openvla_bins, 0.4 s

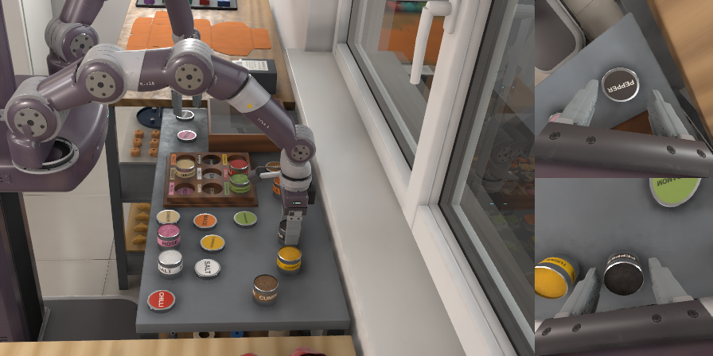R 50 114 1389, -7 83 56, -9 -56 82, 68. L -243 -214 1856, -6 83 55, 64 -39 66, 70. Base. Camera 893, 6 -83 -55

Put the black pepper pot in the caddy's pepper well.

128 128 128 128 128 128 79 128 128 128 128 128 128 190 128 128 128
